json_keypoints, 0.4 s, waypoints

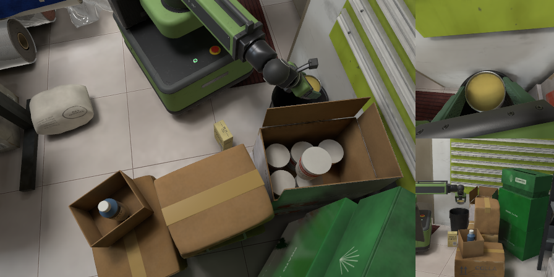R 593 201 374, 7 67 -73, 99 -11 0, 82. Camera 881 -348 1206, -34 16 -93, 52 85 -5
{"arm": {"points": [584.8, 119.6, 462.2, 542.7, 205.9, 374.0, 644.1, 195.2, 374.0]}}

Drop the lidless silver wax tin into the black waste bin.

{"arm": {"points": [584.5, 118.0, 419.2, 544.9, 205.2, 332.1, 641.4, 195.0, 332.1]}}
